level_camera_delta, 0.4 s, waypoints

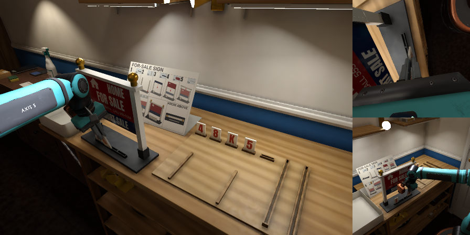R -305 470 662, 16 97 17, -60 23 -77, 5. Base. Camera 600, -2 52 85, 100 4 0

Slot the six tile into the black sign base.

R466523562493500509495 B500500500
